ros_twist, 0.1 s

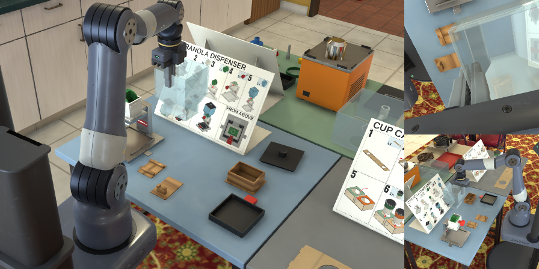R 488 80 297, 0 0 -100, 99 -10 0, 3. Base. Camera -583 -626 991, 72 39 -57, 50 -86 4

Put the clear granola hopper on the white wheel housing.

twist: {linear: {x: -0.058, y: 0.154, z: 0.161}, angular: {x: -0.04, y: 0.03, z: -0.09}}
gripper: {position: 0.000}
cmd_vel: {linear: {x: 0.000, y: 0.000}, angular: {z: 0.00}}
